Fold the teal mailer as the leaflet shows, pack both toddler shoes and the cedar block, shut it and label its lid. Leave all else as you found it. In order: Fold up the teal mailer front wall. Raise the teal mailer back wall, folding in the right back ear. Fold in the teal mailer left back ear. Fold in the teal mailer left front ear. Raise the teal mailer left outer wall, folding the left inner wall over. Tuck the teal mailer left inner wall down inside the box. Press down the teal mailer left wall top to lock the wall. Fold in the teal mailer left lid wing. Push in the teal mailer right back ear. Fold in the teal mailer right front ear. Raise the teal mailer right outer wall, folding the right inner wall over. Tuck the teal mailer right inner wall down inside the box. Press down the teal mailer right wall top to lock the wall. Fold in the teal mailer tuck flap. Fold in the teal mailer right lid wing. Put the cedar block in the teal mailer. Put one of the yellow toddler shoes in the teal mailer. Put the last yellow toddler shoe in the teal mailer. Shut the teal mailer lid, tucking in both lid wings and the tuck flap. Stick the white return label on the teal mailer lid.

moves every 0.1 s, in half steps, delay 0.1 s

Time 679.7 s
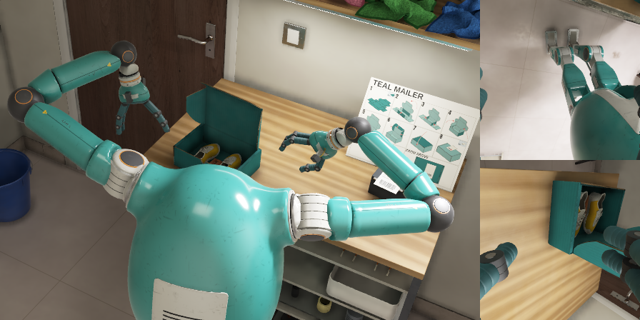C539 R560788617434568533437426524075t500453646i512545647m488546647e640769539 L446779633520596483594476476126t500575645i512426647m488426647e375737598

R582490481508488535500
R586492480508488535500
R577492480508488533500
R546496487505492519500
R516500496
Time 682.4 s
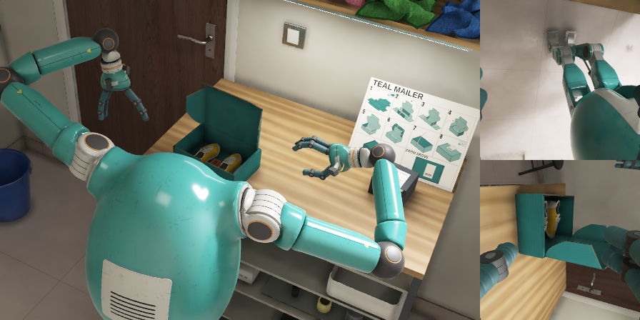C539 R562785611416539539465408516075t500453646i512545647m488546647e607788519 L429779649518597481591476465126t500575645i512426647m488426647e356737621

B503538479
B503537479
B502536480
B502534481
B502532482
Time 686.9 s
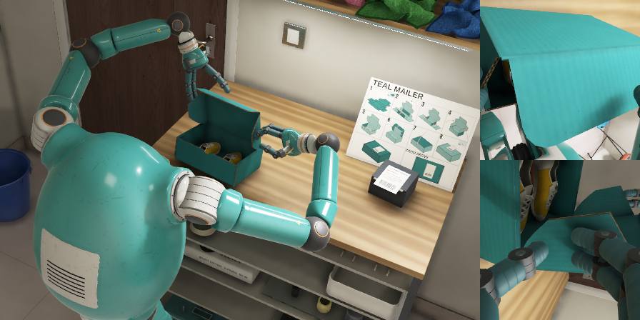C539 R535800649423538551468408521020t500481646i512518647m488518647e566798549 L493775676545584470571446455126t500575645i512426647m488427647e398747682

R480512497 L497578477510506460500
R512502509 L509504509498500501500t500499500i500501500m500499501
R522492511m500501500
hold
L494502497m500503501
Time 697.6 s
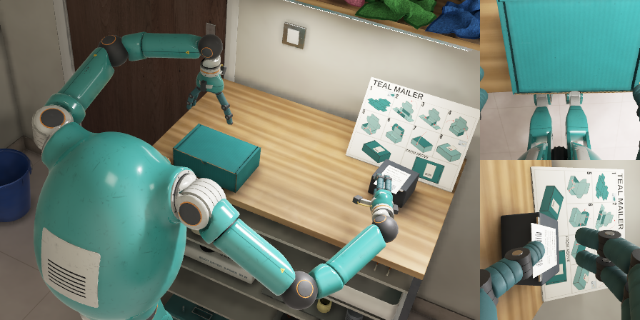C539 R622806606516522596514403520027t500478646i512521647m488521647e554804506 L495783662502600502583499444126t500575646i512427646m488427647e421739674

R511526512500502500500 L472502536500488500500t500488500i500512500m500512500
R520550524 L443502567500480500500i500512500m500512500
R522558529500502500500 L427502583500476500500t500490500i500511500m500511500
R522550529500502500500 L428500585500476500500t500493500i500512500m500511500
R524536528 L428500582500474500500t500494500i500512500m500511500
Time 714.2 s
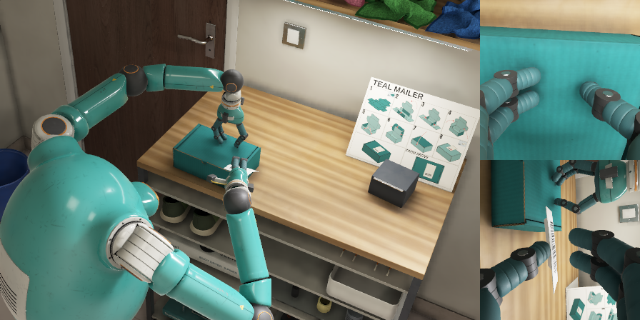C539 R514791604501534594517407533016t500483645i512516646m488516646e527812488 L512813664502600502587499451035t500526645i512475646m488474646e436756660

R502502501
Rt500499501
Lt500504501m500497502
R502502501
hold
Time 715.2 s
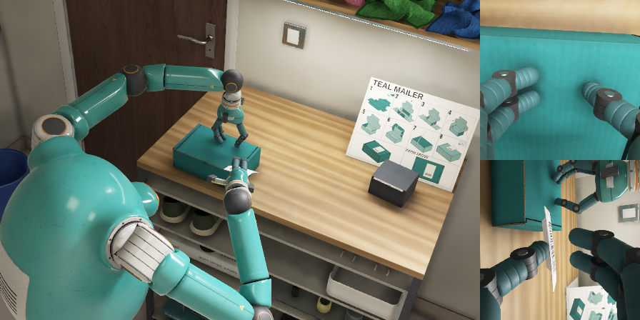C539 R515791604501534594517407533016t500483646i512516646m488516646e527812487 L512813664502600502587500451037t500528646i512474647m488474647e436756660

Lt500501500
Lt500499500i500498501
hold
hold
Lt500499500
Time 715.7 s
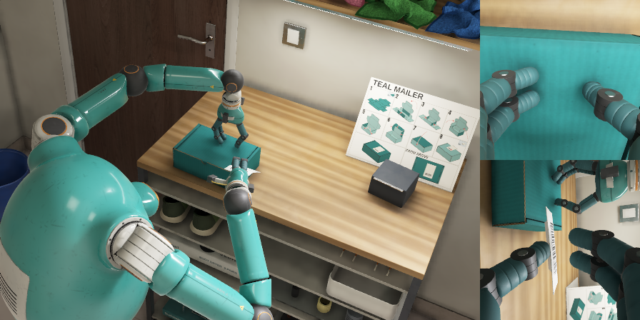C539 R515791604501534594517407533016t500483645i512516646m488516646e527812487 L512813664502600503587500451038t500529646i512474647m488474647e436756660

Lt500498500i500499500
Lm500498501
Rt500500501 Lt500498500
Rt500499500i500496500m500495500 L499506502
Rt500499500 L499486502
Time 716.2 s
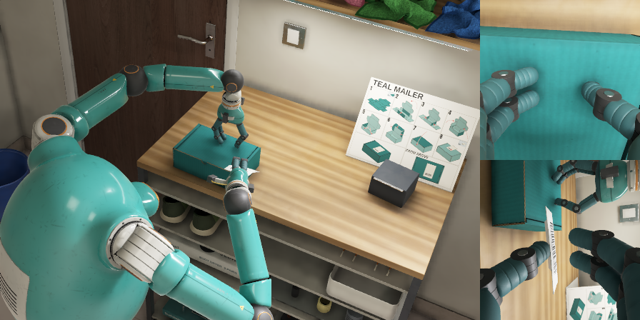C539 R515791604501534594517407533016t500483646i512516646m488516646e527812487 L512813664502600502587500450037t500528646i512473647m488474647e436756660

R497500510m500495500 L500464500t500498499i500500501
R486500540504502498500i500496500m500495500 L500446500t500499500i500501500m500500499
R475504567507502498500i500496500m500495500 L496446502t500501500m500502499
R472506582507502498500i500496500m500495500 L493448505t500501500
R472504582507502495500i500496500m500495500 L492444507
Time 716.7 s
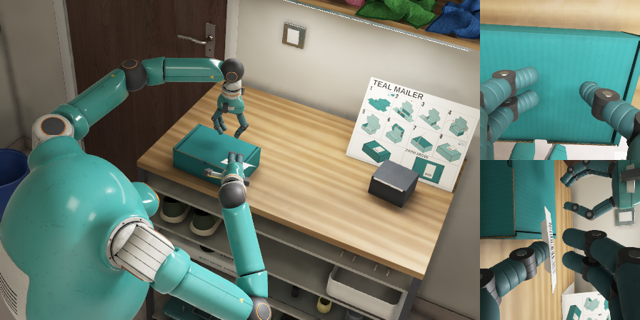C539 R511791614503531595516406530010t500482645i512510646m488508647e526815496 L511802664502600502587500450036t500526646i512474647m488474647e436751660

R473504580507502495500i500496500 L491444505i500501500
R471504579508502496500i500498500m500499500 L490452503
R471504579508502496500t500503499i500499499m500498499 L495474503
R474506579507504498500t500507498i500498498m500496498 L499494502
R479514572507502498500t500508497i500496498m500495497 L500502500
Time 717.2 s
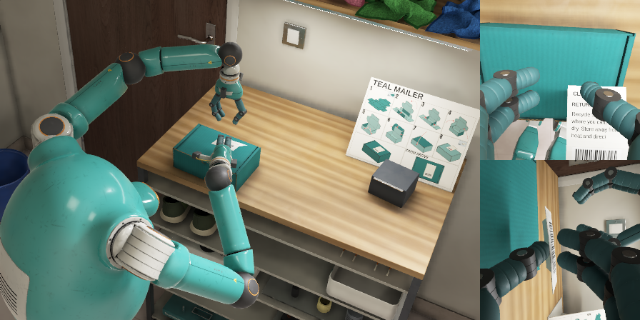C539 R503792636505524597513404524005t500483645i512506646m488504646e519819517 L509791666502600502587500450035t500527645i512474647m488474647e434745660

R482522562504502498500
R490534548t500505499i500496499m500496499
R497536533t500504499
R500526516
Rt500505498i500496499m500495498
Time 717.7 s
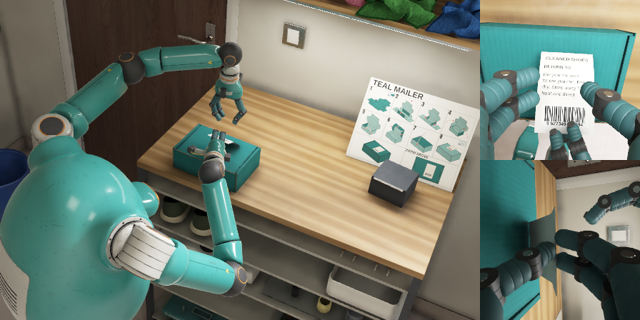C539 R500799649507522597512403521000t500488644i512504645m488502645e511821528 L509791665501600502587500450035t500527645i512475647m488474647e434745660

R500502500
hold
hold
hold
hold
R500500497 L499502502
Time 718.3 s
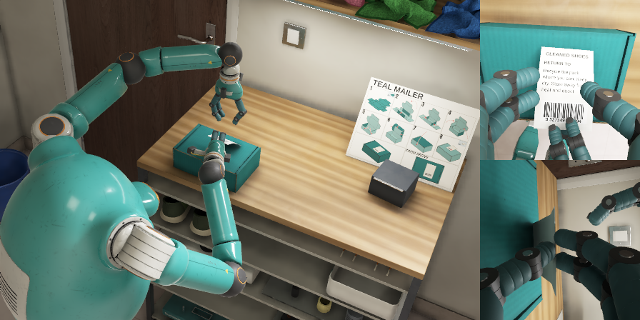C539 R500799650507522597512403521000t500488644i512503645m488501645e511822528 L509791665501600502587500450035t500527645i512475647m488474647e434745660

Ri500496498
R500500500
hold
hold
R500510500500498500500 L501516498
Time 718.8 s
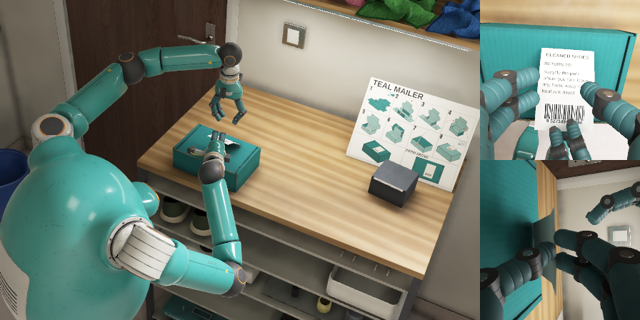C539 R500799649507522597512403521000t500488644i512503645m488501645e511822528 L509791666501600502587500450035t500527645i512475647m488474647e434745660

R502522501500496500500 L504536495
R503532500497496500500 L505550494
R501532498495498503500 L507550495
R498530496489500507500 L507550495
R497526495483500509500 L505552494
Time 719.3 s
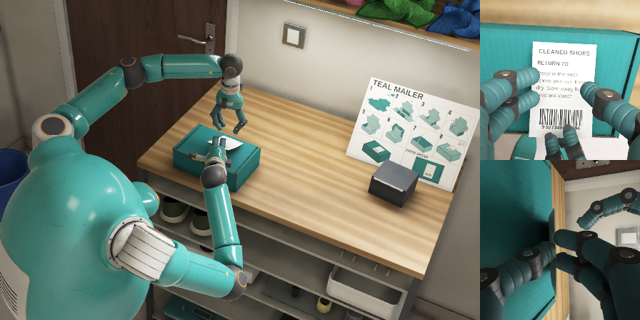C539 R500806649504525597513404524000t500488644i512503645m488501645e511822526 L510801665501600502587500451035t500527645i512475647m488474647e435749660

R497518495487500507500 L504550495500502500500
L501546498
R500506500 L500538500
L500528500
L500522500
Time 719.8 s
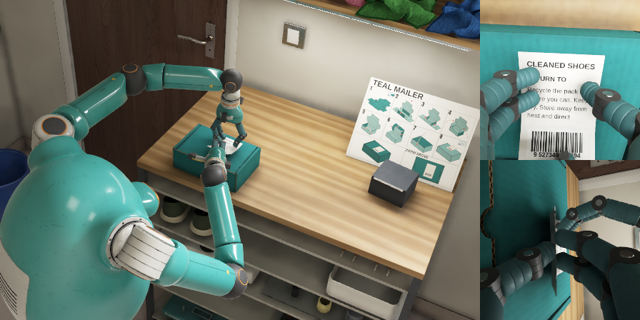C539 R500808648503532595517407531000t500488644i512503645m488501645e512821526 L511813664501600502586500450035t500527645i512475647m488474646e435756661

R500504500500500500500 L500524500
L502526501
hold
Lm500498502
L499526502t500498500i500503500m500500501
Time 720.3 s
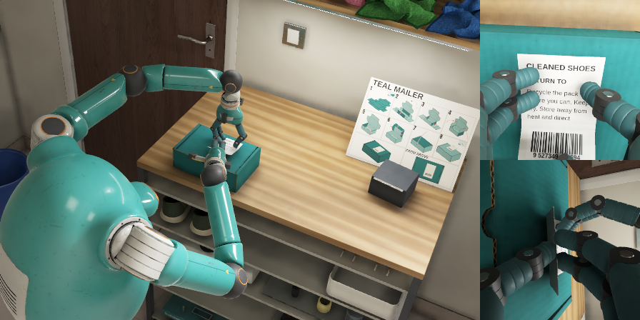C539 R500808648503533594517407532000t500489644i512503645m488501646e512821527 L511813663501600503586500450035t500526645i512474647m488474645e435756660

Lt500494499i500505499m500503500
Lt500492498i500507498m500505499
Lm500505500
Ri500494498m500495498
Rt500504499i500495498
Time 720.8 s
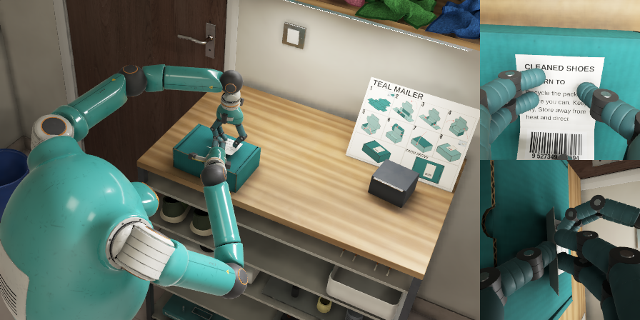C539 R500808648503533594517407532000t500489644i512503645m488501646e512821527 L511813663502600502586500450028t500523644i512480645m488474644e435756661

R503500505493500505500t500502499i500498499m500498499 Lt500497500i500500501
R505496507480500512500t500499500i500501500m500501500 Lt500499501i500499501m500503502
R505492509472498516500t500498500i500502500m500502500 Lt500500501i500498501
R507492508469500517500t500497500i500504500m500503500 Lt500501501i500497501m500502501
R505496507469500517500t500497500i500505500m500505500 Lt500502501i500496501
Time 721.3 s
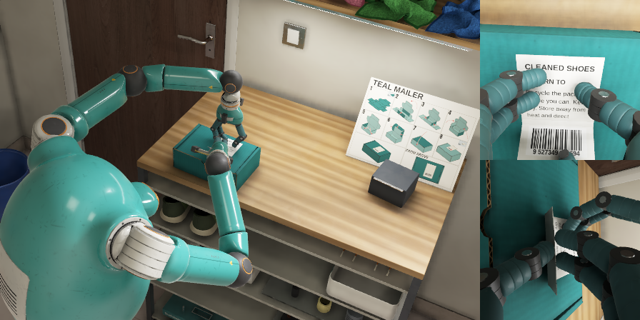C539 R501808649499548588525415546000t500487645i512505646m488502646e515816532 L511813663502600502586499450027t500521644i512481645m488475645e435756661

R505502507469500517500t500492500i500511500m500514500 Lt500503501
R503504505473500515500t500490501i500510501m500513501 L499524502500500503500i500496501m500501501
R502506501481500511500t500489501i500508501
R498506496489500507500t500491501i500505501m500505501 Li500496501
R495502493495500503500
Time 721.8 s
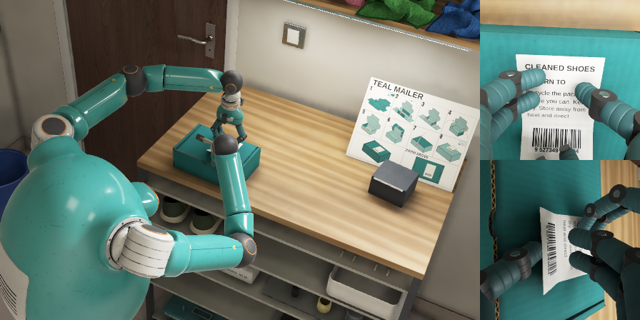C539 R501810649492566575535432564023t500476645i512516646m488516646e517806540 L511813663501600503586500450027t500522643i512480645m488475645e436756661

Lt500504502
Rm500501500
hold
Rt500497500 Lm500500502
Rt500499500 Li500496501m500500501
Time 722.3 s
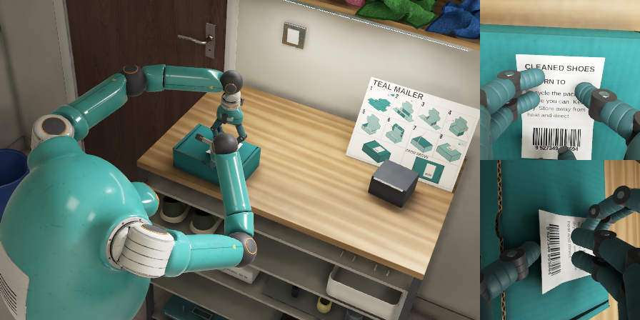C539 R500810648492567574535433565028t500473645i512518647m488518647e517806541 L511813663501600503586500450028t500522644i512479645m488475645e435756661

Rt500503500
Rt500504500
R502502501t500504500
R502502501t500505500
R500498497t500496500i500509500m500509500
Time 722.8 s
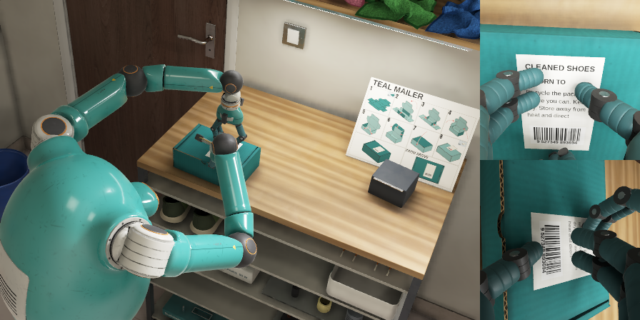C539 R500810648492567574535433565024t500477645i512518647m488518647e517806540 L511813663501600503586500450028t500522644i512478645m488475645e435756661

R494486485t500486500i500517500m500517500
R491474465t500477500i500524500m500524500
R500466442t500474500i500527500m500527500
R509464423t500481500i500521500m500521500 L499518502
R518462415 L497500498
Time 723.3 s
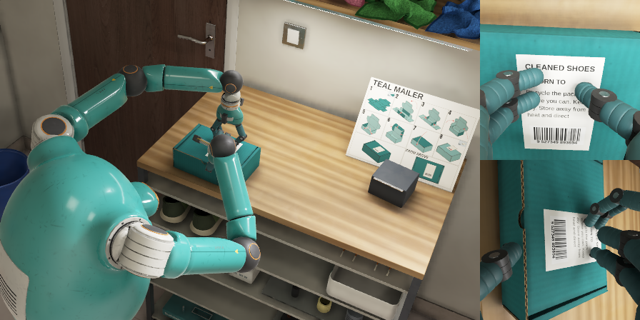C539 R499803638492567574536433565074t500453646i512544647m488544647e520807537 L511813663502600502586500450028t500522644i512478645m488475645e435756661

R527462417 L493488487
R544462420498498499500t500498500 L483486466t500504501i500498501
R559466427 L476498459
R564472438 L484518472
R541486466 L495520493
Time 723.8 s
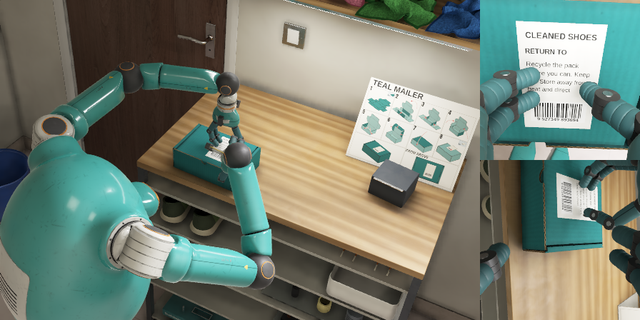C539 R510793617492567574535432565090t500446646i512553647m488553647e528805522 L507812657501600503586501450035t500526645i512475647m488475646e432755663

R515500491
R502504501
hold
R501500498 L500502500500500500500
R514496488 L500508500
R530490475 L498518499
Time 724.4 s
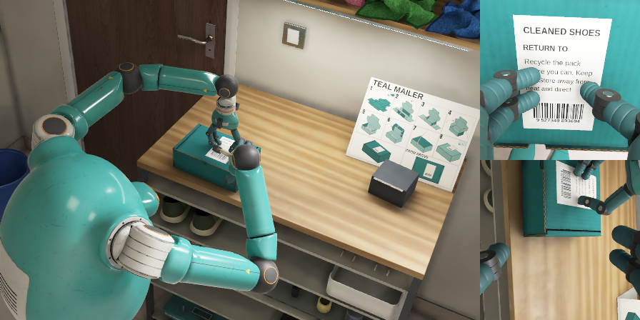C539 R514792614492567574535433565090t500446646i512553647m488553647e530804517 L507813657501600503586500450035t500527645i512475647m488475646e432756663

R550484458 L498520499
R567476446 L498518499t500501501m500500501
R551484461 L497504495i500499501
R521494486 L494490488
L483486469
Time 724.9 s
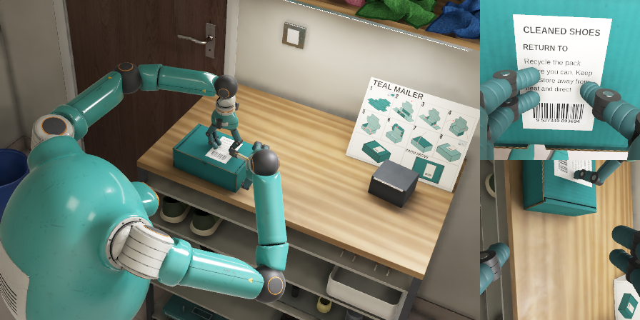C539 R526787604492567574535433565090t500446646i512553647m488553647e534801508 L507813656502600503586500450035t500526645i512475646m488475646e431756663

L473492453
L477514462t500499500
L490532484
L498528499
L502518501i500501500
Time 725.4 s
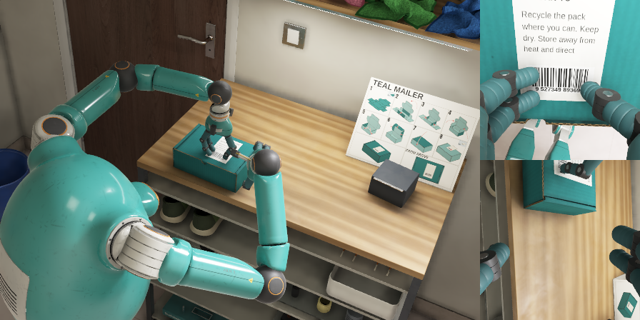C539 R526787604492567574535433565090t500446646i512553647m488553647e534801508 L503813649502600503586500450036t500527646i512474647m488474647e429755665

L502504501
L498490503m500501500
L479486511
L460490519502500501500
R498500499 L466514514
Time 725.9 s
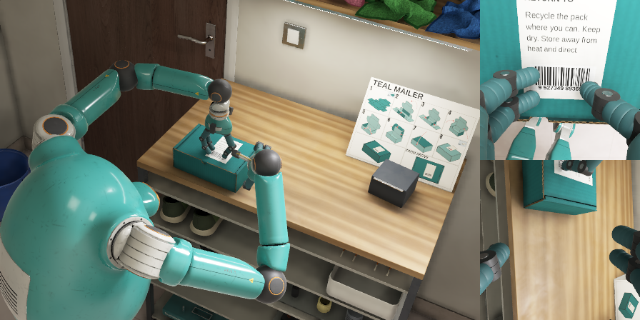C539 R526787604492567574535433565090t500446646i512553647m488553647e534801508 L501812650501600503586500450035t500526646i512474647m488474647e427755666

L487532507
L500528503
hold
L502518507
L505518514t500502501
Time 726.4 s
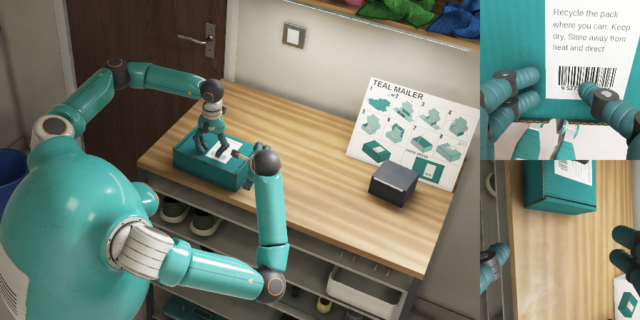C539 R526787604492567574535433565090t500446646i512553647m488553647e534801508 L497814651502600503586500450034t500525645i512474647m488474647e423755667

L508516516t500503501
L508514519500498503500
Lt500504501
hold
Lt500504501i500499500
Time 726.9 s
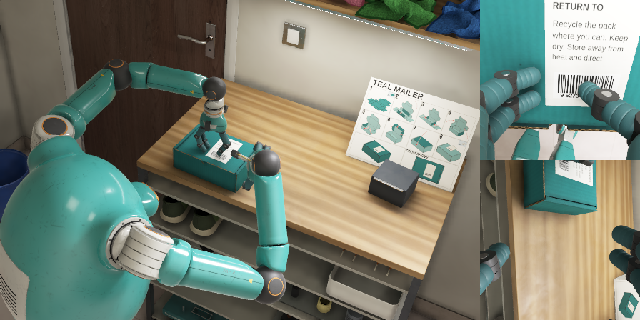C539 R526787604492567574535433565090t500446646i512553647m488553647e534801508 L498813653501600502586500450033t500525645i512475647m488475647e424756667

Lm500499500
L501514506
Lt500504502
hold
R503500502
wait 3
L506514515
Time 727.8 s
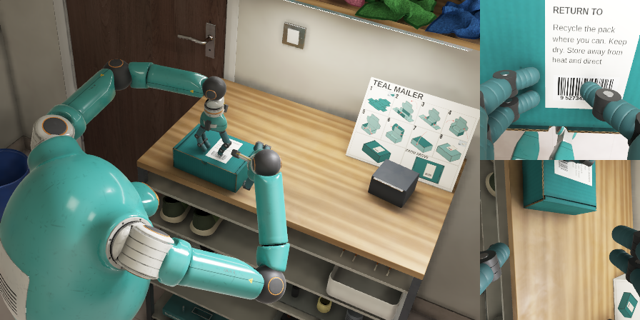C539 R526787604492567574535433565090t500446646i512553647m488553647e534801508 L499813654502600502586500450035t500527645i512475646m488474646e424756667

L512514527
R502502504 L516514535
L517514536
L517514536
L516514535
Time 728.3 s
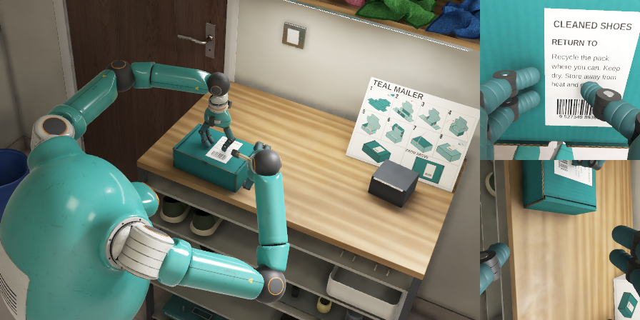C539 R526787604492567574535433565090t500446646i512553647m488553647e534801508 L502813660502600502586499449036t500527645i512475646m488474646e426756666

R502502501 L516512535
L516512535
L516512535t500502501
L515512532
L510514523
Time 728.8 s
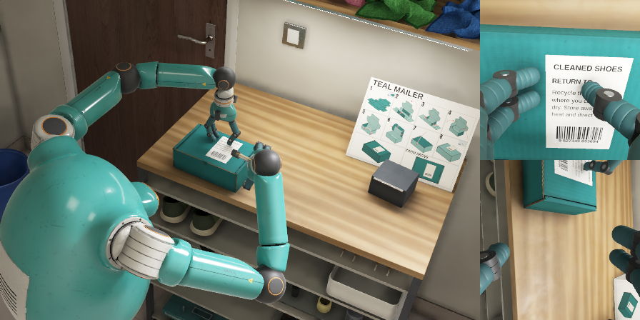C539 R526787604492567574535433565090t500446646i512553647m488553647e534801508 L506813667501600502586500449036t500528646i512474646m488474646e430756664

Lt500501501
hold
hold
L498488506t500506501i500495500m500496500
L495462509t500516500i500487500m500487500
L485434516t500522499i500479500m500479500
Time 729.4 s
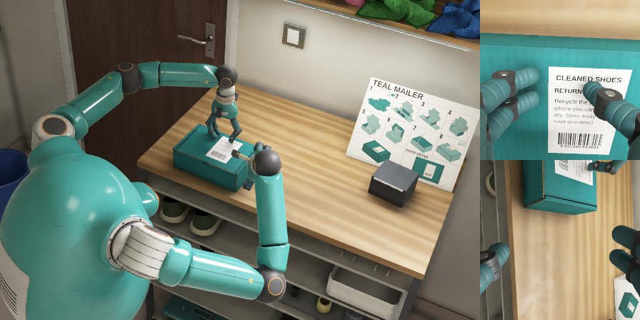C539 R526788604492567573535433565090t500446646i512553647m488553647e534801508 L507811670501600502587501450041t500531646i512472647m488473646e431756663

L467424523t500522499i500477500m500477500
L458420531t500514499m500483500
L456420534t500506500
L459422534
L461428530
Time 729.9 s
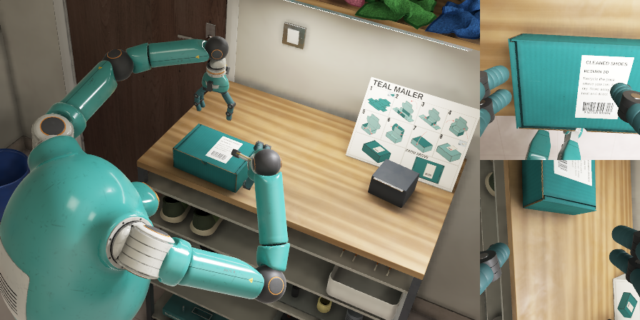C539 R526787604492567574535433565090t500446646i512553647m488553647e534801508 L498790677501600503587501450089t500554646i512448647m488448647e425746665

L475454519
hold
L499502502
hold
hold
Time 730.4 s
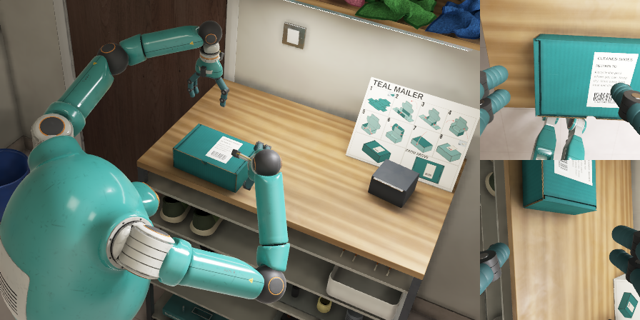C539 R527787604492567574535433565090t500446646i512553647m488553647e534801508 L493782681500600503587501450090t500554646i512447647m488447647e421741666

hold
hold
hold
hold
hold
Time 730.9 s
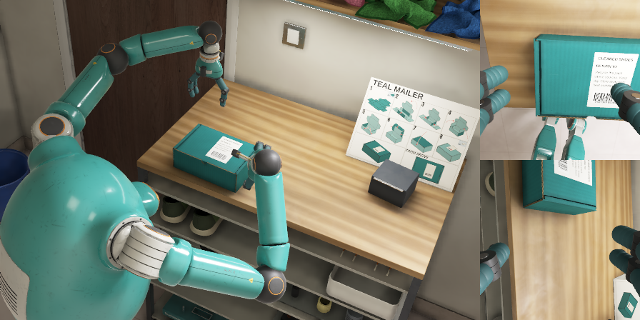C539 R526787604492567574535433565090t500446646i512553647m488553647e534801508 L493782681500600503587501450090t500554646i512447647m488447647e421741666

hold
hold
hold
hold
hold
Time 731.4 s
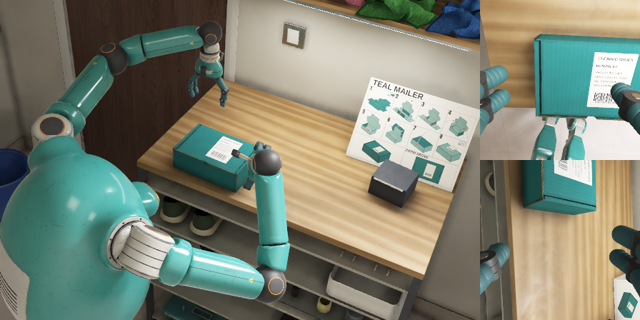C539 R526787604492567574535433565090t500446646i512553647m488553647e534801508 L493782681500600503587501450090t500554646i512447647m488447647e421741666

done
